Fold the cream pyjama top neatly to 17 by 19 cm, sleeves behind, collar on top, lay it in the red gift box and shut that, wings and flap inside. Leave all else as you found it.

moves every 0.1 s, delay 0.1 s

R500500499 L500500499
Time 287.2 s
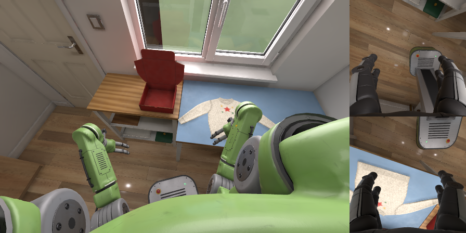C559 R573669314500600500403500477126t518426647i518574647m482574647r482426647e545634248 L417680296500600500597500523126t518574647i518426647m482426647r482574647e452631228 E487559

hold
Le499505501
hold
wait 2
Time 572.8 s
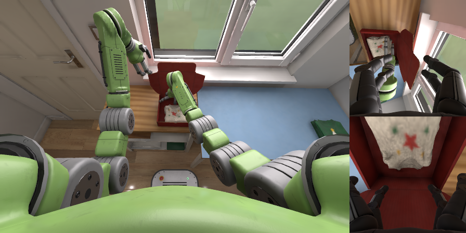C563 R502687380500598521400501497126t518399627i518602629m482555650r482445650e531621295 L466613381524590537491464593066t518541647i518459646m482459646r482541647e452603295 E500562

Ri500496504m500495499r500505499
Rm500494499r500505499
Rm500494499r500505499
Rm500494499r500505499
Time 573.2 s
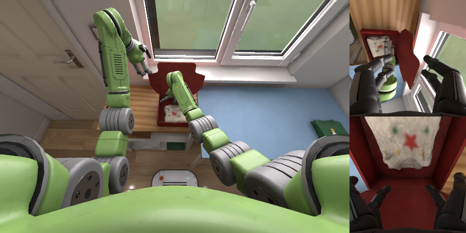C563 R502687380500598521400501497126t518399627i518598633m482548649r482452649e531621295 L466613381524590537491464593066t518541647i518459646m482459646r482541647e452603295 E500562

Rm500495498r500505498
hold
Rr500502499
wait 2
R501501499e499501502 L501501499e500500500
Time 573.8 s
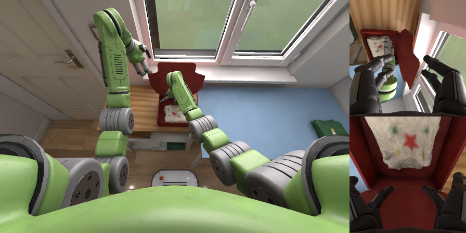C563 R502687380500598521400501497126t518399627i518597634m482541646r482459647e531621295 L466613381524590537491464593066t518541647i518459646m482459646r482541647e452603295 E500562

R501507499e499506502 L501507499e500505500
R500515499e499511502 L501515498e500514499
R500518499e499513502 L501519499e500517500
R500515499e499513501 L501516499e500516501
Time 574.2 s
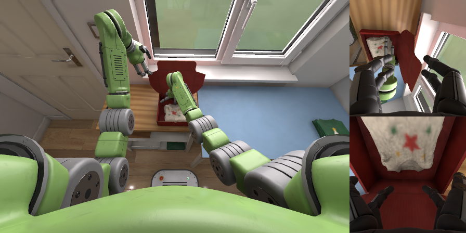C563 R502689380500598520400501497126t518399627i518597634m482541646r482459647e531620295 L466615381524590537491464593066t518541647i518459646m482459646r482541647e452603295 E500562

R501512499e499513501 L501512499e499513501
R501512498e499513502 L500512498e499513501
R501512498e499512502 L500512498e499513501
R500511499e499511502 L501511499e500512502
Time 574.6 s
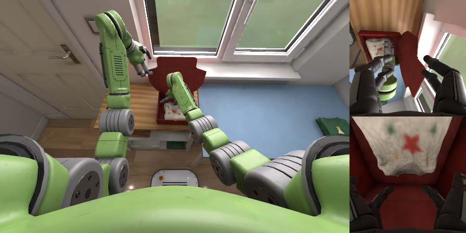C563 R502689380500598520400501497126t518399627i518597634m482541646r482459647e531620295 L466615381524590537491464593066t518541647i518459646m482459646r482541647e452603294 E500562

R500512499e499511502 L501511499e500513502
R501512499e499512502 L501513499e500513501
R501511499e499512502 L500512499e499513501
R501511499e499512502 L500512498e499513501
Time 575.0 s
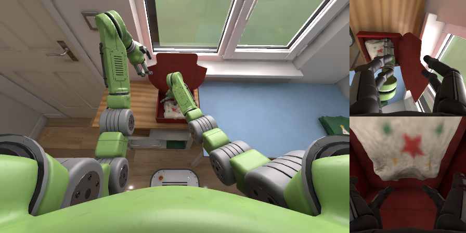C563 R502689380500598521400501497126t518399627i518597634m482541646r482459647e531620295 L467615381524590537491464593066t518541647i518459646m482459646r482541647e452603295 E500562

R500512499e499512502 L501511498e500513501
R500508499e499512502 L501508499e500510502
Re499507502 L501502499e500505503
R501499499 Le500501502
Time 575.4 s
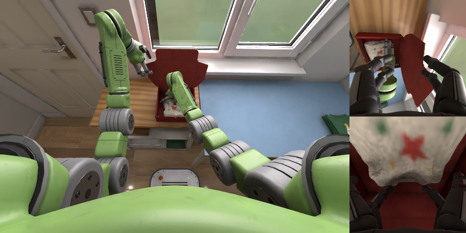C563 R502687380500598521400501497126t518399627i518597634m482541646r482459647e531621295 L466614381524590537491464593066t518541647i518459646m482459646r482541647e452603295 E500562

hold
Re499499502 Le499500501
hold
hold
hold
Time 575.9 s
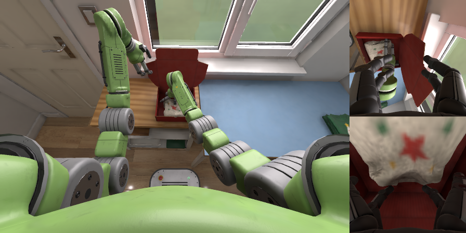C563 R502687380500598521400501497126t518399627i518597634m482541646r482459647e531621295 L467613381524590537491464593066t518541647i518459646m482459646r482541647e452603295 E500562

R501501499
R501503498
R501504498
R500506498
R500506499
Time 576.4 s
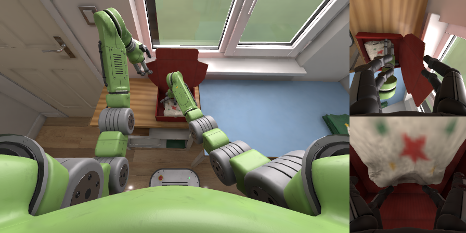C563 R502688380500598521400501497126t518399627i518597634m482541646r482459647e531621295 L467613381524590537491464593066t518541647i518459646m482459646r482541647e452603295 E500562

R500505499
R500504499
R501503499
R501502499
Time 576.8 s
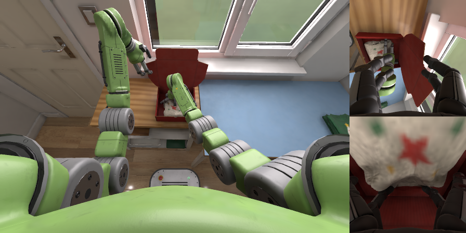C563 R502691380500598520400501497126t518399627i518597634m482541646r482459647e531622295 L467613381524590537491464593066t518541647i518459646m482459646r482541647e452603295 E500562

hold
hold
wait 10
R501500499
R501501499
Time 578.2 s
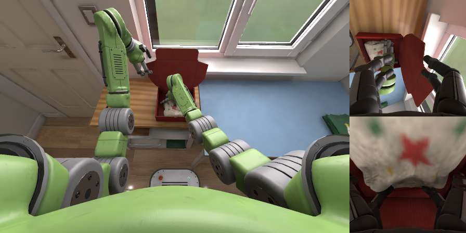C563 R502692380500598521400501497126t518399627i518597634m482541646r482459647e531622295 L467613381524590537491464593066t518541647i518459646m482459646r482541647e452603295 E500562

R501501499
R500501500
R500502500
hold
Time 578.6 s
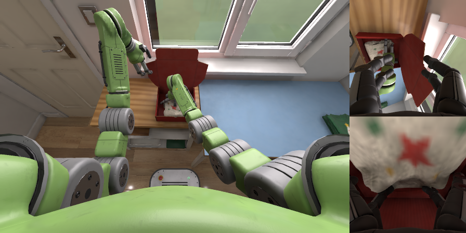C563 R502692380500598521400501497126t518399627i518597634m482541646r482459647e531622296 L467613381524590537491464593066t518541647i518459646m482459646r482541647e452603295 E500562

R501502499
hold
R501501500500500500500
R501501501
R502501502
R502500502501501500500
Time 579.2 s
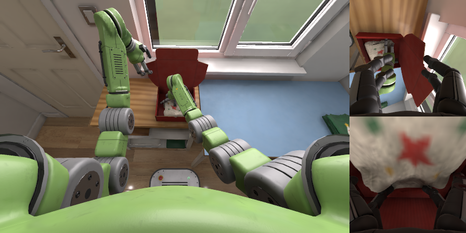C563 R502693381500598521400501497126t518399627i518597634m482541646r482459646e530621296 L467613381524590537491464593066t518541647i518459646m482459646r482541647e452603295 E500562

R502500502
R502500503
R502500503
R502500503501500500500
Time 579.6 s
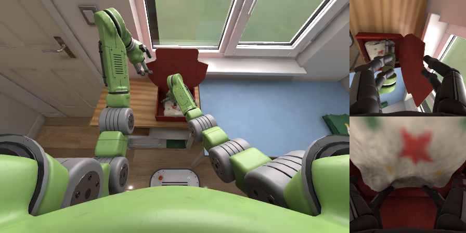C563 R503692382500598522400501498126t518399627i518597634m482542646r482459646e531621297 L467613381524590537491464593066t518541647i518459646m482459646r482541647e452603295 E500562

R502500503501501500500
R502500503
R502500503
R502499503501501500500
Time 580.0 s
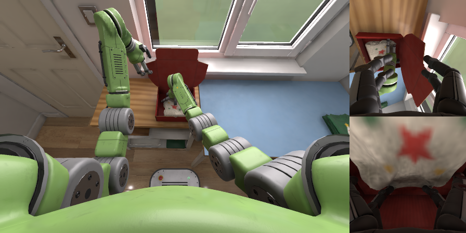C563 R503693384500597523400501499126t518399627i518597634m482542646r482459646e530620298 L467613381524590537491464593066t518541647i518459646m482459646r482541647e452603295 E500562

R502500503
R502500503
R502499502
R501499502501500501500m500499501
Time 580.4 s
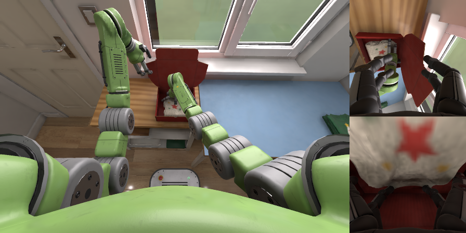C563 R504693386501597524400501500126t518399627i518597634m482542646r482459646e530619299 L467613381524590537491464593066t518541647i518459646m482459646r482541647e452603295 E500562

R501499502
R502499502501501500500
R501500501
R501500500
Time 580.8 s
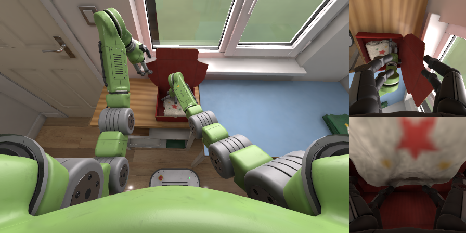C563 R504692387500597525400500500126t518399627i518597634m482541647r482459646e530619300 L467613381524590537491464593066t518541647i518459646m482459646r482541647e452603295 E500562

Rm500500499
Rm500501499
hold
Re500502502
hold
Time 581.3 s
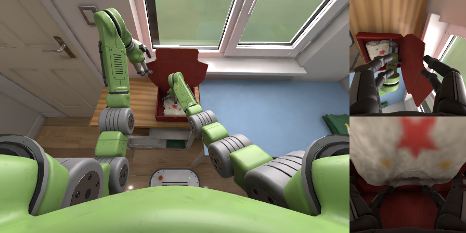C563 R504693387501597525400501501126t518399627i518597634m482541646r482459646e530618300 L467613381524590537491464593066t518541647i518459646m482459646r482541647e452603295 E500562

Rm500500501
hold
hold
Rm500499500
hold
Rm500498500
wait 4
Rm500499500
hold
Rm500500499
hold
hold
Rm500500501
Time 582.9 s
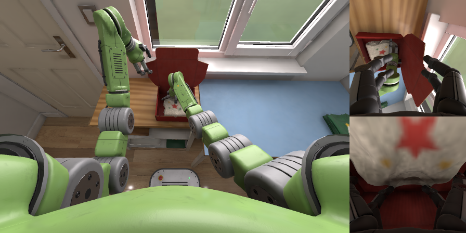C563 R504692387501597525400501501126t518399627i518597634m482541646r482459646e531619300 L467613381524590537491464593066t518541647i518459646m482459646r482541647e452602295 E500562

hold
hold
hold
Rm500501500
hold
Rm500502500
hold
hold
hold
hold
Rm500501500
hold
Rm500500501
hold
Rm500499500
hold
Rm500499499
hold
hold
hold
Rm500501500
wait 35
Rt500501500i500502498m500500501
R500497499t500507505i500498499
